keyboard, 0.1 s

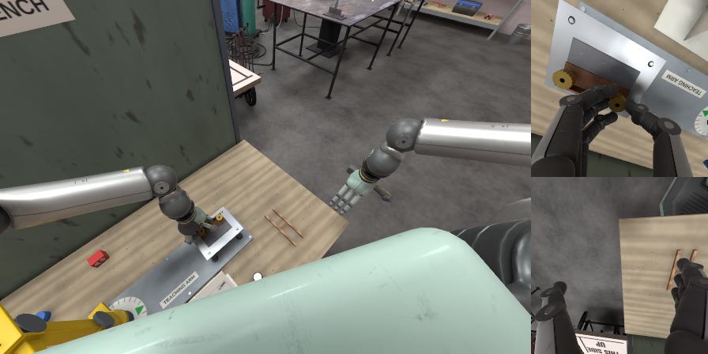R 313 620 355, 3 99 17, -70 14 -70, 126, tips 0 -86 138, 23 85 140, 0 85 140, -23 84 140. L -237 695 231, 0 100 1, -41 1 -91, 18, tips 0 16 144, 23 -11 144, 0 -20 147, -23 -9 144. Base. Camera 835, 0 83 56, 100 0 0

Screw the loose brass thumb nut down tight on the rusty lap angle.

L> a1 e12 x15 index 0 2 0 ring 0 1 0
